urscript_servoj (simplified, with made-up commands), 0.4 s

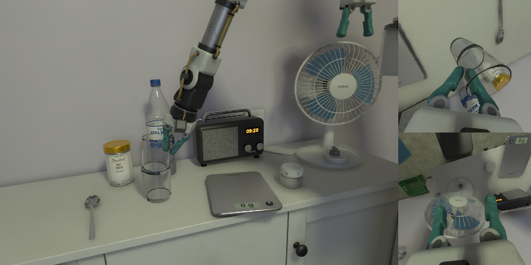R joints -29 10 11 116 -3 54 41, 337 48 415, 0 0 -100, 0 100 0, 72. L joints 36 65 -10 90 -8 2 -61, 404 547 147, 20 37 -91, 46 78 42, 3. Torso joints 856. Camera -238 640 360, 93 -25 -26, -28 -96 -5
right: servoj([-0.5015, 0.1813, 0.1969, 2.0240, -0.0449, 0.9403, 0.7217])
right: rq_move(0)
left: servoj([0.6257, 1.1344, -0.1792, 1.5775, -0.1339, 0.0319, -1.0687])
left: rq_move(243)
set_torso([0.856])

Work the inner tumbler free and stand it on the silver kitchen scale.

right: servoj([-0.4987, 0.1824, 0.1955, 2.0235, -0.0439, 0.9398, 0.7169])
left: servoj([0.6524, 1.1218, -0.1469, 1.5716, -0.1421, 0.0512, -1.0778])
left: rq_move(255)
